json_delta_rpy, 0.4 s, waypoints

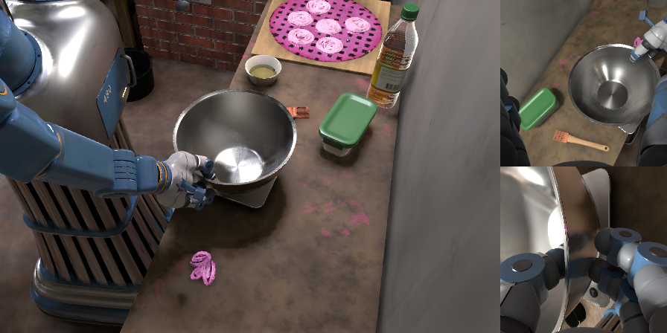R 416 -212 113, 57 48 -67, -28 -65 -70, 6, tips 0 -13 115, 15 18 117, -15 15 117. L 421 24 400, 45 -73 -51, -89 -39 -23, 115, tips 0 72 116, 15 -71 117, -15 -71 117. Camera 548 -742 858, -5 61 -79, 100 10 1

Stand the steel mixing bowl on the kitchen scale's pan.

{"right": {"position": {"x": 0.0, "y": 0.7, "z": 0.6}, "rotation": {"roll": 0.1, "pitch": 0.0, "yaw": 0.0}, "grip": 0.94, "thumb": {"thumb_x": 0.0, "thumb_y": -52.4, "thumb_z": 3.5}, "index": {"index_x": 0.3, "index_y": 48.3, "index_z": 2.0}, "middle": {"middle_x": -0.3, "middle_y": 49.6, "middle_z": 2.3}}, "left": {"position": {"x": 0.2, "y": 0.1, "z": -0.1}}}
